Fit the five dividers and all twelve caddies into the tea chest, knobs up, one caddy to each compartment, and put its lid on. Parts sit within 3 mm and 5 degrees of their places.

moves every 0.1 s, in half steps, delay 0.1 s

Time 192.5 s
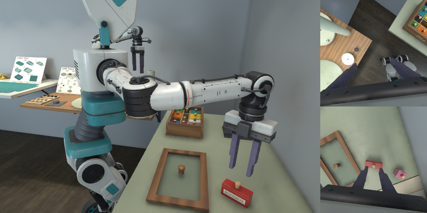C519 R563596376499600501571501430042e490537367 L463557598500600500546500411128e393509617

R500500500
R500504500
R500518500
R500536500
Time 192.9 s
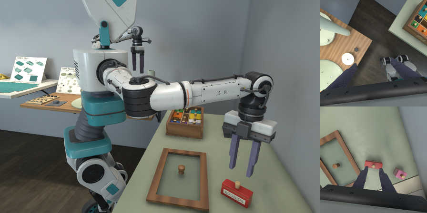C519 R563597376500600500571500430042e489537366 L463557598500600500546500411128e393509617

R500550500
R500556500
R500548500
R500534500
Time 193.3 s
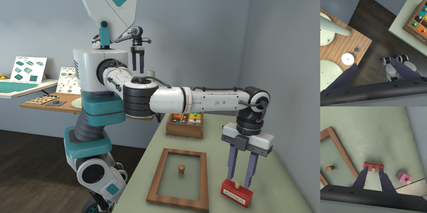C519 R563608376499600500571500430042e489537366 L463557598500600500546500411128e393509617

R500516500
R500504500
R500500500
hold
R500500500500500500460
R500500500500500500460
R500500500500500500460
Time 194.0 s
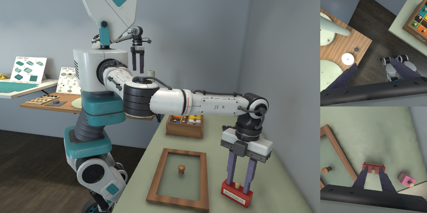C519 R563611376500600500571500430042e489537366 L463557598500600500546500411128e393509617

hold
R500500500500500500464
hold
R500496500
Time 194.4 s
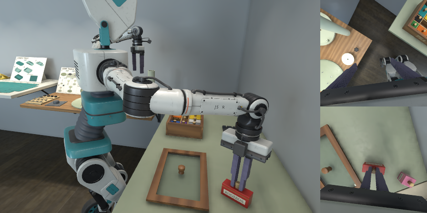C519 R563611376500600500571500430015e489537366 L463557598500600500546500411128e393509617

R500480500
R500458500
R499434502
R500418509500502500500
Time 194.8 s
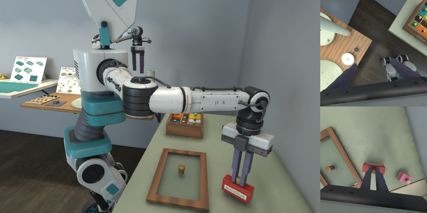C519 R563605376500600500571500430015e489537366 L463557598500600500546500411128e393509617

R496412532500508500500
R491418557500514500500
R488440580499518502500
R487464598501520503500
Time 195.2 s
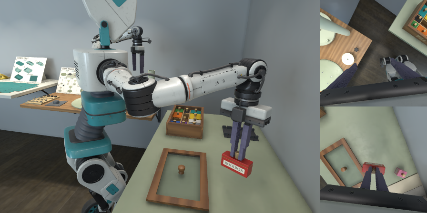C519 R562587385501600500565499424015e490536367 L463557598500600500546500411128e393509617

R487484607502520501500
R485496610502520501500
R485500610502522501500
R485502610502522501500
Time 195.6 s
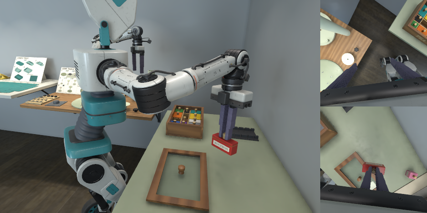C519 R559583409500600500553499415015e496535370 L463557598500600500546500411128e393509617

R483502609502520501500
R483500609502520501500e548484533 Le500500500
R485498610502522501500
R486498609500522500500
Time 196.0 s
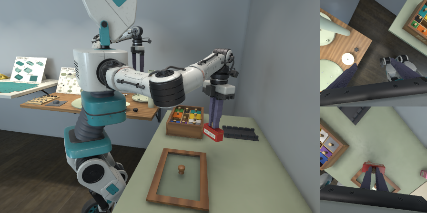C519 R555583433500600500538500408015e506533376 L463556598500600500546500411128e393509617

R484502608500520500500
R486500609503520499500
R485498610503520499500
R483500609502520501500
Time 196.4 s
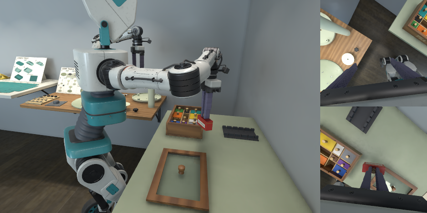C519 R552584457500600500523500403015e518530388 L463557598500600500546500411128e393509617

R486500609502522501500e546480578
R486498609503522499500
R484498608501520498500
R484500608502520501500
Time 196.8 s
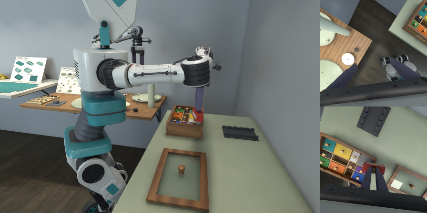C519 R548583481500600500507500400015e529526406 L463557598500600500546500411128e393509617

R486500609502520501500
R486500609501520498500
R485500610501520498500e510488602
R485502606503520499500e502488595
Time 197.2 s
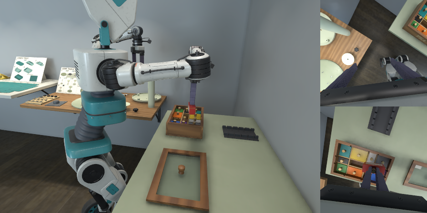C519 R544584505500600499492499400015e535525429 L463557598500600500546500411128e393509617

R487512593503518499500
R490522577501514498500
R494530547501508498500
R498532520
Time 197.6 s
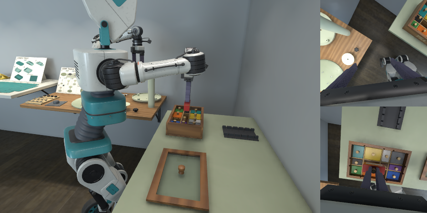C519 R541587524500600499480499402015e535524449 L463557598500600500546500411128e393509617

R502520505
hold
R500500500
hold
hold
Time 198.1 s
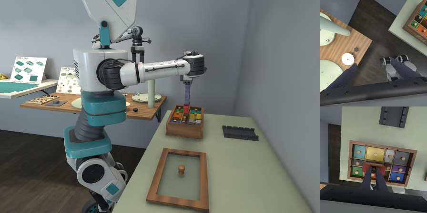C519 R541591526500600500479500402015e535526451 L463557598500600500546500411128e393509617

R499504497
R496510498
R496516498502500501500
R498520499
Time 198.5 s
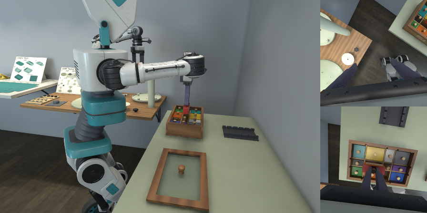C519 R541592526500600500479500402015e535527451 L463557598500600500546500411128e393509617

R500522500500500500500
R500522500
R500520500
R500516500
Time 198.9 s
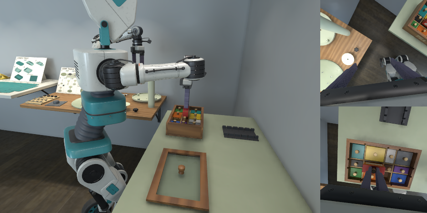C519 R541597526500600501479500402015e535529450 L463557598500600500546500411128e393509617

R502516501
R500516500
R500510500
hold
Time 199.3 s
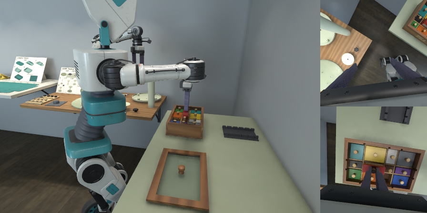C519 R541601525500600501479500402015e535531450 L463557598500600500546500411128e393509617

hold
hold
R499510502
R499522502
R499528502e500506504
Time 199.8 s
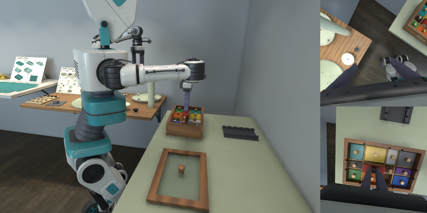C519 R541602526500600501479501402015e535532450 L463557598500600500546500411128e393509617

R500528500
R500524500
R500520500500500500510
R500510500
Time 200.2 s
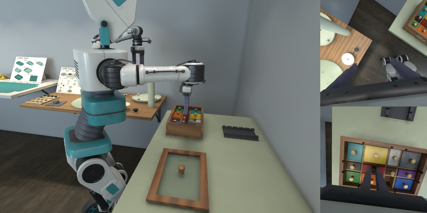C519 R541608526500600501479500402015e535534451 L463557598500600500546500411128e393509617

hold
hold
R500500500
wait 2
R500480500
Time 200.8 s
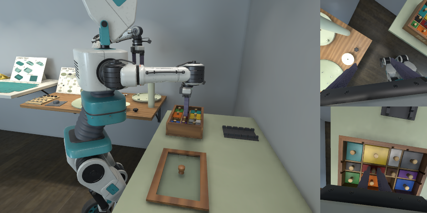C519 R541609526500600501479501402025e535535451 L463557598500600500546500411128e393509617

R500456496
R506442476500502500500
R511444451500504500517
R518460426499506497500
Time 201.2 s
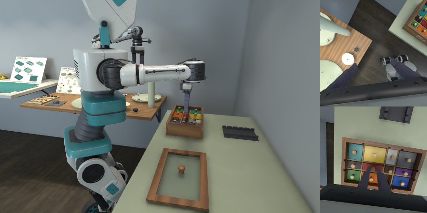C519 R542601524500600501478501402025e536531448 L463557598500600500546500411128e393509617

R523478405499510497500e500482413
R526492395499510497500
R526498395497510496500
R526502395496510498500
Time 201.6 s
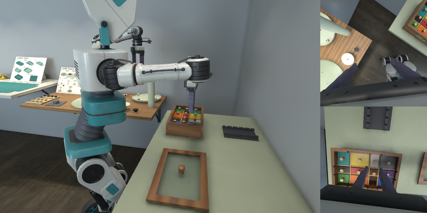C519 R546595504503600501472502404042e535528429 L463557598500600500546500411128e393509617

R523502396496510498500
R523502396496510498500
R526500395496510498500e466498417
R526500395497510496500
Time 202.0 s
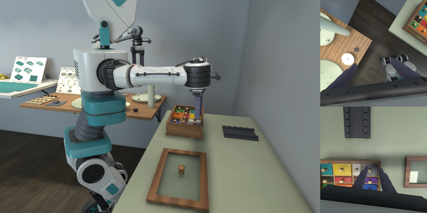C519 R552595481505600499465501406042e531530409 L463557598500600500546500411128e393509617

R523500396497510496500
R524500394496510498500
R526500395496510498500
R525500397497510496500
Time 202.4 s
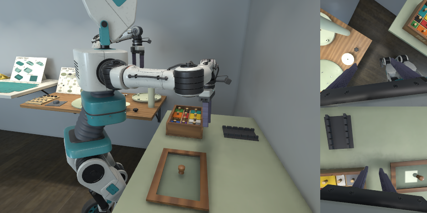C519 R557595458507600498458501409042e521531392 L463557598500600500546500411128e393509617

R526500395497510496500
R526500395497510496500
R526500395496510498500
R526500395496510498500
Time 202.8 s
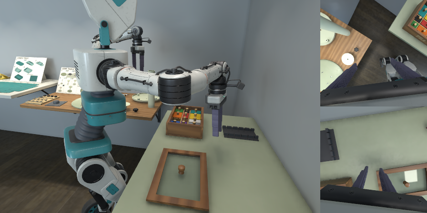C519 R563595435509599496451501413042e510533379 L463557598500600500546500411128e393509617

R523500396497510496500
R523500396496510495500
R526500395496510495500
R526500395497510496500
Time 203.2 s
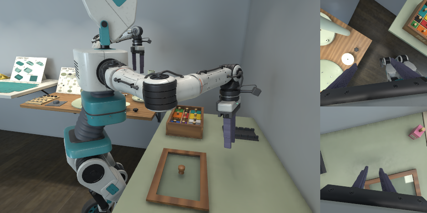C519 R569595412511599493445501417042e500535372 L463557598500600500546500411128e393509617

R526500395496510498500
R523502396496510498500
R525500397496510495500
R526500395496510495500
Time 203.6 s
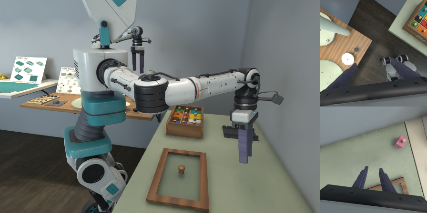C519 R574596389512599491439500421042e496535369 L463557598500600500546500411128e393509617

R526500395497510496500
R524500394496510498500
R525500397495510497500
R523500408496510495500
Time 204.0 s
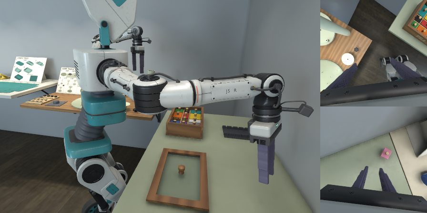C519 R580596365513599489433500426042e496535370 L463557598500600500546500411128e393509617

R519500419496508495500
R517500436496506498500
R513500457
R509498480
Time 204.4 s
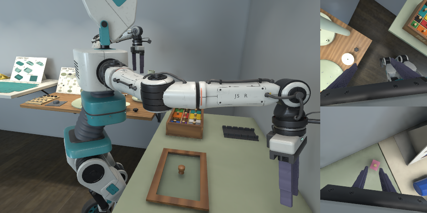C519 R584596347514598486428500430042e501535373 L463557598500600500546500411128e393509617

hold
hold
hold
hold
